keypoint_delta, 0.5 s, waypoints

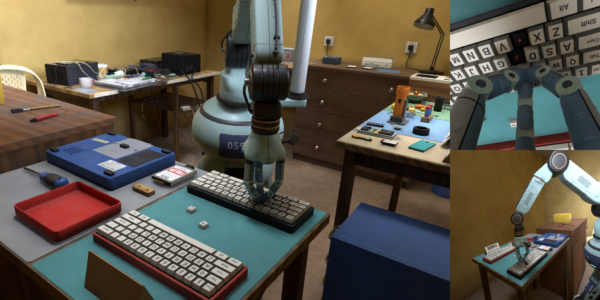R 91 387 753, 0 100 1, 12 1 -99, 0, tips 0 -7 147, 7 4 148, -7 4 147. Base. Camera 1257, 1 35 94, 100 -3 0

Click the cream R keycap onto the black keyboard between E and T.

R500512500t500506497i493496496m507496496
